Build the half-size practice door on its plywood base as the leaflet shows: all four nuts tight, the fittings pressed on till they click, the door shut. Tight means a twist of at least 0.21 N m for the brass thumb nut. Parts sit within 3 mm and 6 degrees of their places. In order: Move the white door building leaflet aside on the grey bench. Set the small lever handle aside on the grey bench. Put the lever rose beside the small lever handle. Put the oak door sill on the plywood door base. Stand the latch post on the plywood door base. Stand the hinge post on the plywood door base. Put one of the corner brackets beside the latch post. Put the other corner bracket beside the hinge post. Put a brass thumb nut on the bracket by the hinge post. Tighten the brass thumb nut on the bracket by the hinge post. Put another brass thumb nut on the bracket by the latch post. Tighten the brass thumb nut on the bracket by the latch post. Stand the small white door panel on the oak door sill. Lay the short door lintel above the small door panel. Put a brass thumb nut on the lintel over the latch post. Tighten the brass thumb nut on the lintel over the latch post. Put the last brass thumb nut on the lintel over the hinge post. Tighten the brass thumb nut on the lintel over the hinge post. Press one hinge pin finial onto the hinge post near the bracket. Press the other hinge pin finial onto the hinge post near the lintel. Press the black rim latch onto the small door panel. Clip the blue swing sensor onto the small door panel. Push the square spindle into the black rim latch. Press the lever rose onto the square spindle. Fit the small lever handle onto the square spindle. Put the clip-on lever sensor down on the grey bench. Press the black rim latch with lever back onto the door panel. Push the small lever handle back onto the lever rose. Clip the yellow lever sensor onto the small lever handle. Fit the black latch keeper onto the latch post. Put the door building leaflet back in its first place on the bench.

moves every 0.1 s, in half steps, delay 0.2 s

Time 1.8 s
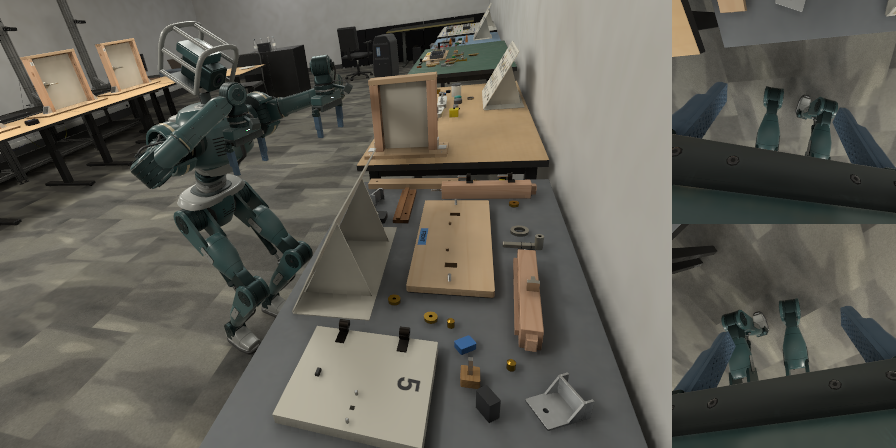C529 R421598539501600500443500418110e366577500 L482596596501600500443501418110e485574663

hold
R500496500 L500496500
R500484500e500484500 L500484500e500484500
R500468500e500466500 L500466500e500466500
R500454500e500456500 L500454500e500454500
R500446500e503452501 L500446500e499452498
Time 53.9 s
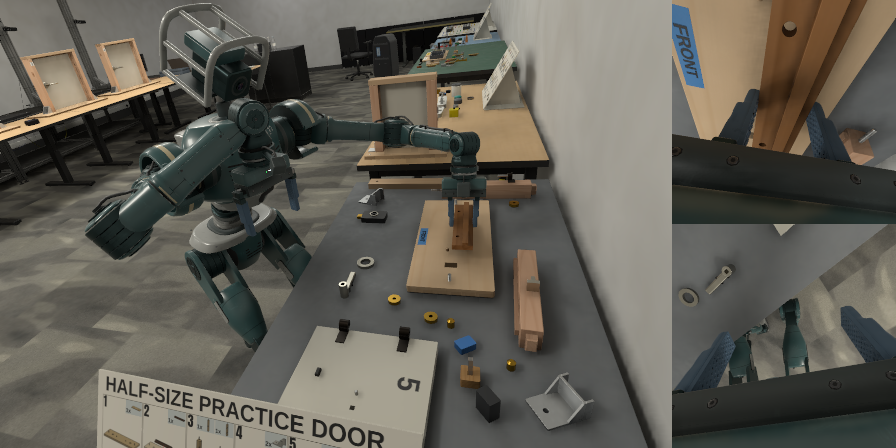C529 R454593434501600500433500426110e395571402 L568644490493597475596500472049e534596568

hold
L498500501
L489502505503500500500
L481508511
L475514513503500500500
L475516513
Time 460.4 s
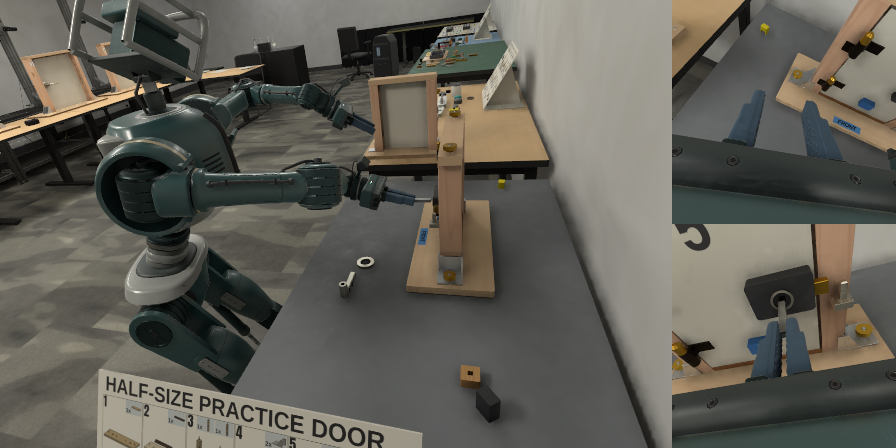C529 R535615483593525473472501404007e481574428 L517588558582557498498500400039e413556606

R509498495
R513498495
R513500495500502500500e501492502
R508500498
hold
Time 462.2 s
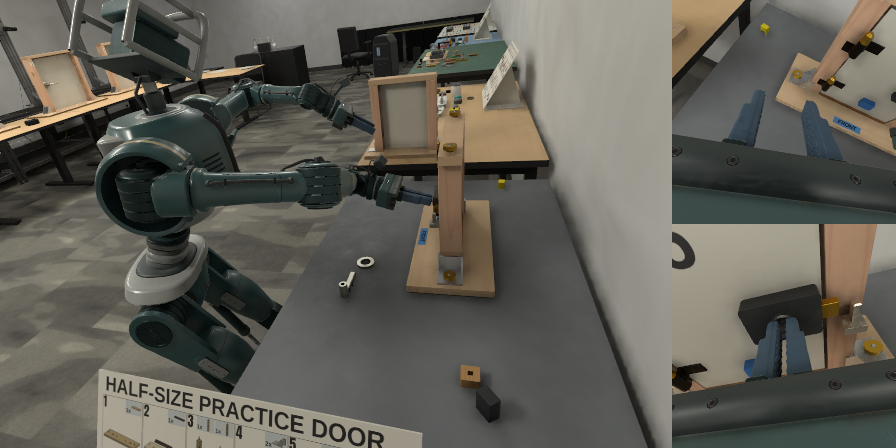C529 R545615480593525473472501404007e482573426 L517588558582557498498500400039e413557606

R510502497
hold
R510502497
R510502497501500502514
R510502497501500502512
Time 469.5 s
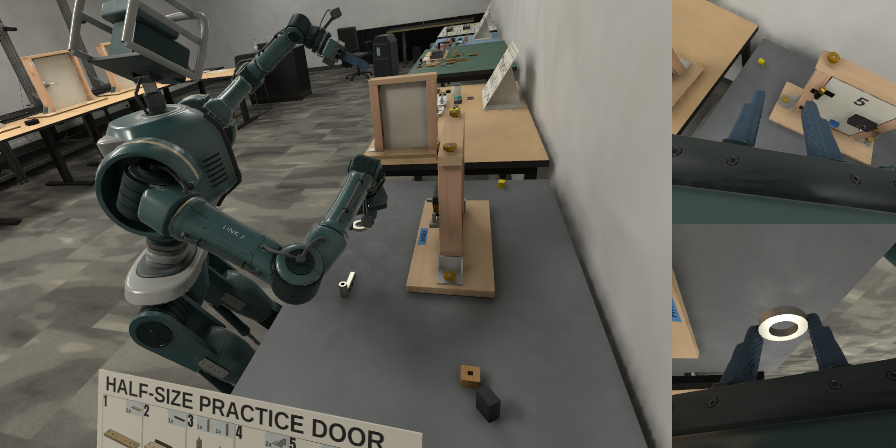C529 R498627481488587549403500476047e469598390 L517541558582557498498500400039e420542602

hold
L500502500
R500510500e501508502 L500510500e500510500
R500524500e501524502 L500526500e502526499
R500540500e501538502 L500542500e500540500
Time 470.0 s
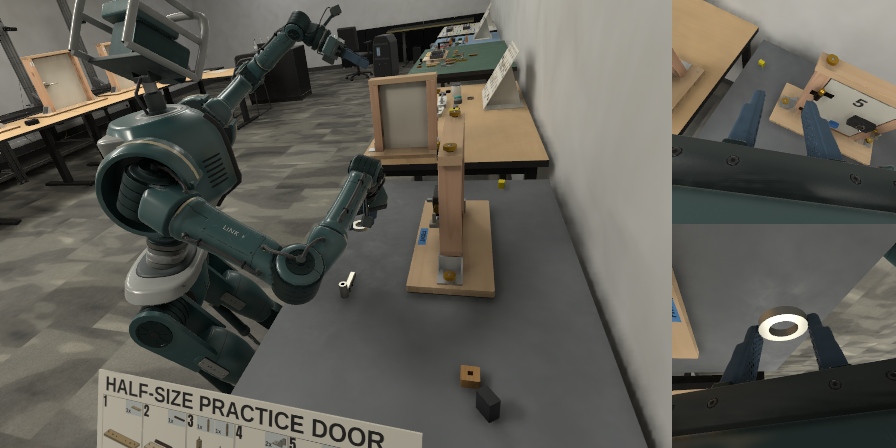C529 R498627481488587549403500476047e469598390 L517540558582557498498500400039e420542602

R500550500e498546501 L500550500e498546501
R500552500e498546501 L500550500e498546501
R500546500e498544501 L500546500e500544500
R500540500e501540502 L500542500e500540500
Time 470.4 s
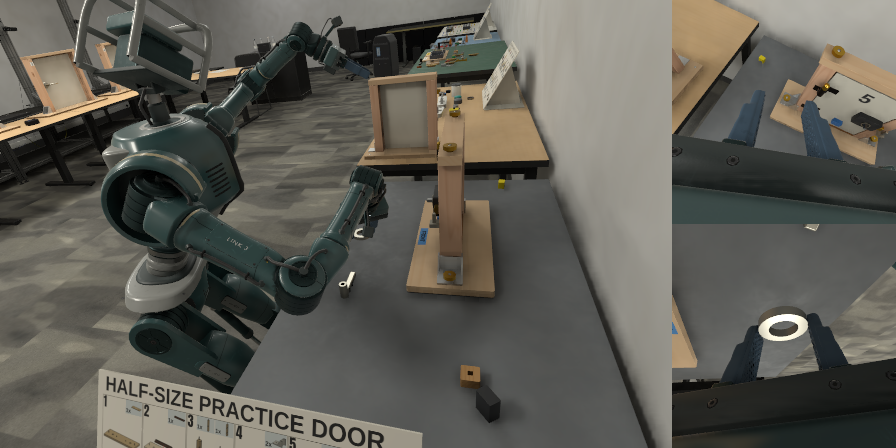C529 R498635481488587548403500476047e469605391 L516549558582557498498500400039e420550602

R500538500e501538502 L500538500e502538499
R500528500e503534501 L500528500e503534498
R500514500e505522502 L502514499e503522498
hold
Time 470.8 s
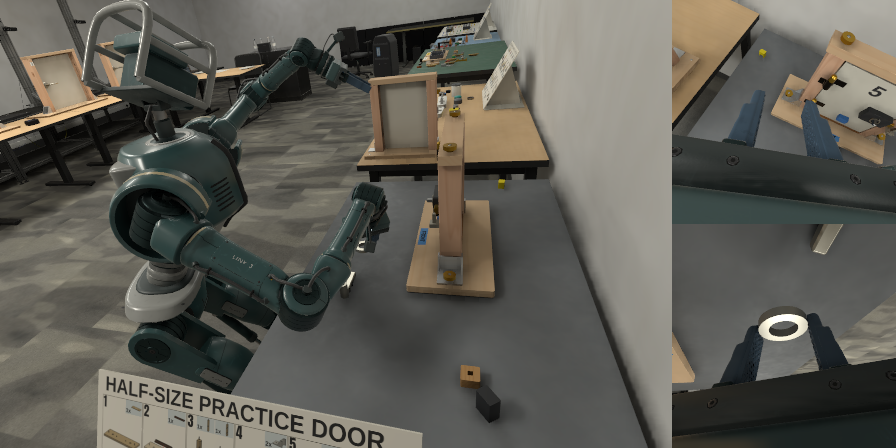C529 R498644481488587548403500476047e469614391 L516558558582557498498500400039e419559602

R500498500
R500500500 L498500501
hold
hold
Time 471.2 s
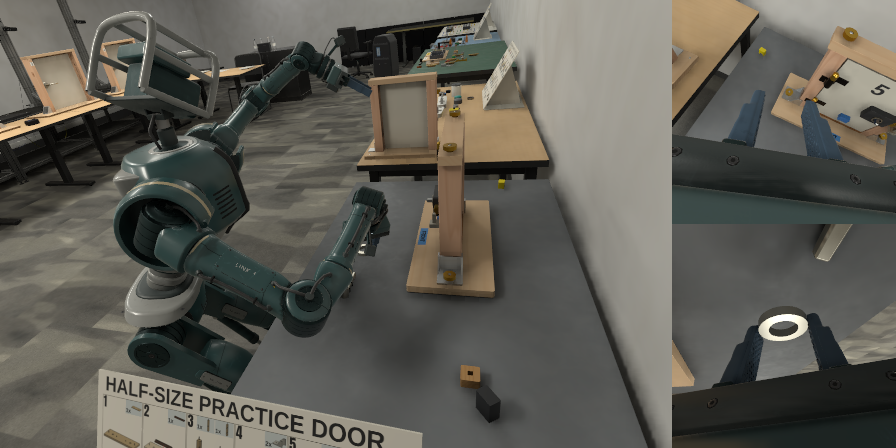C529 R498646481488587549403500476047e470617391 L517560558582557498498500400039e420561602

B500502497
B501506493
B503510487
B504514482
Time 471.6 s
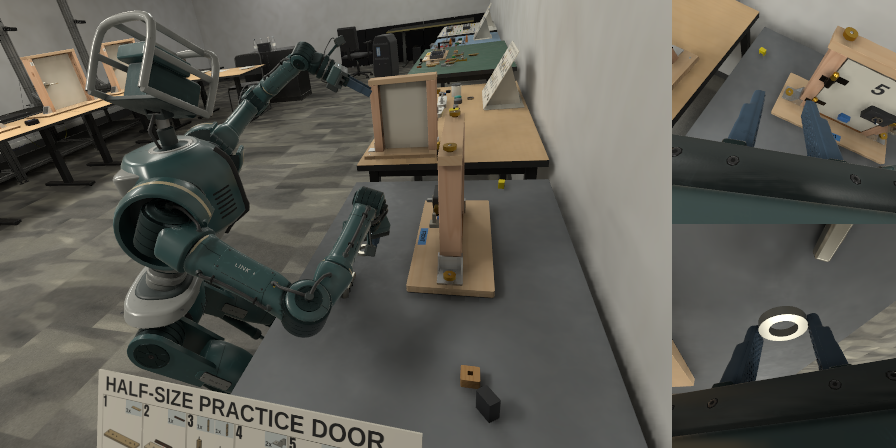C529 R498646481488587549403500476047e469617391 L517560558582557498498500400039e420562602

B504518477
B505522472
B506525468
B508528464
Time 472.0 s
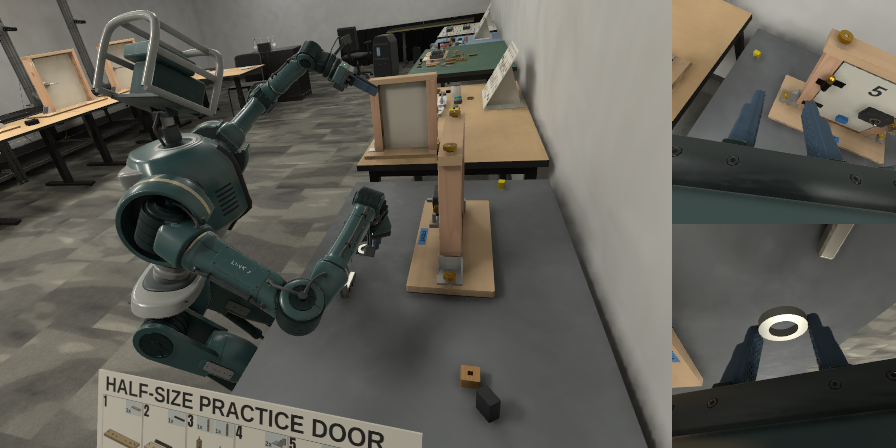C529 R500646481491587549402500481047e466617392 L522560557582557494493500400039e428562606

B508530461
B509532457
B509534455
B510536453
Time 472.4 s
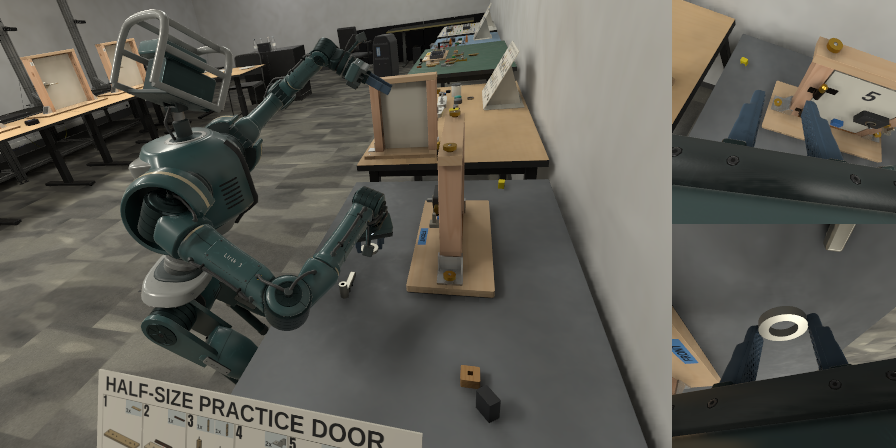C529 R503646481496587550400500492047e460617397 L533560554581557485482500402039e444562613

B510538451
B511538450
B511538450
B510537451
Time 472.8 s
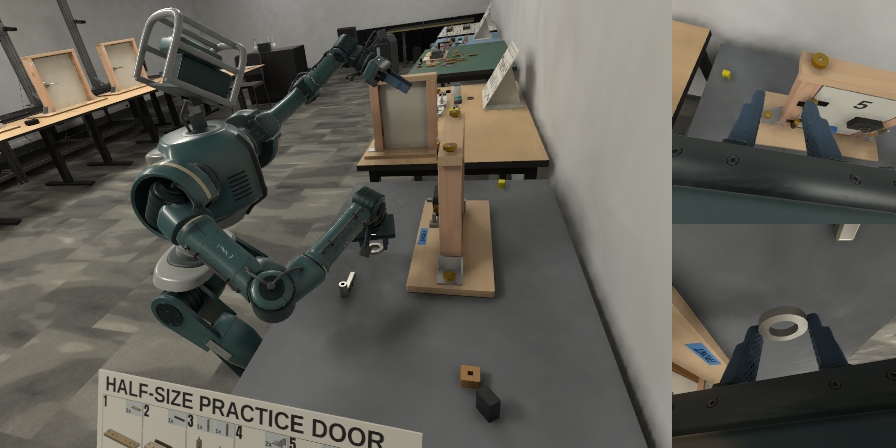C529 R506646481503587550400500506047e452617403 L546560549578557474468500405039e467562619

B510537452
B510536453
B509535455
B508532457
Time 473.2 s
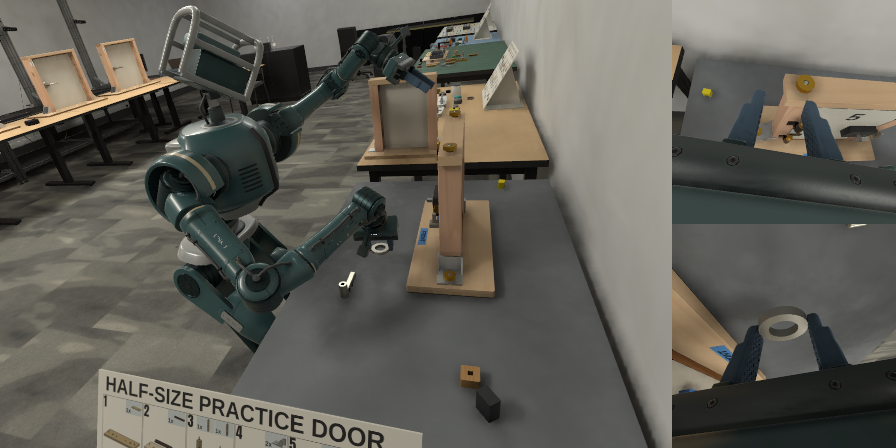C529 R510646480511587549402500521047e445617411 L560560541573557463455500411039e492562622

B508530461
B508527464
B507524468
B505521473
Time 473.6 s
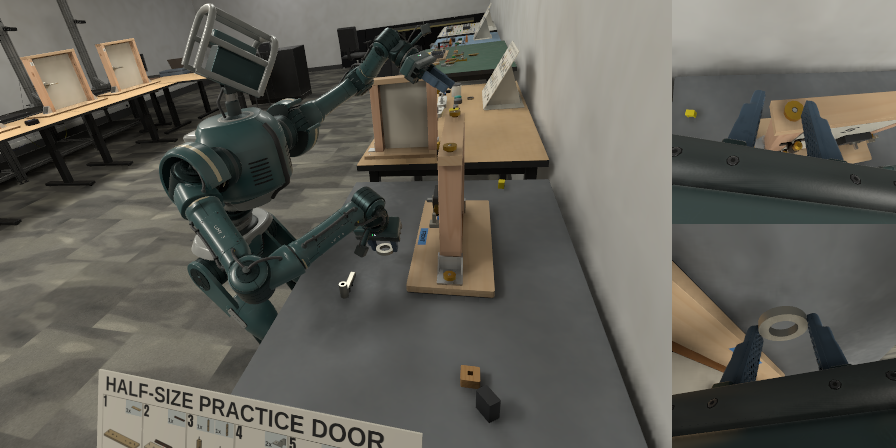C529 R513646478517587547406500533047e439617419 L571560533568557454443500418039e514562622

B504517478
B503514482
B502510487
B501505493
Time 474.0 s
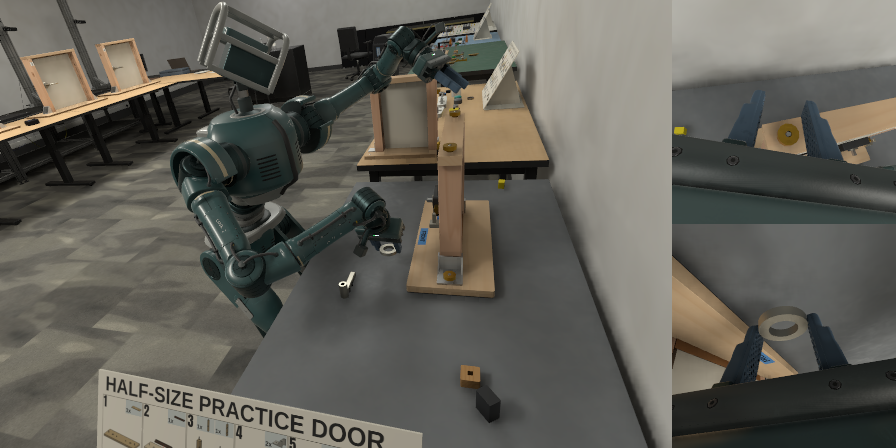C529 R515646477521587545409500541047e437617424 L577560527563557448437500423039e528562621

hold
hold
hold
hold
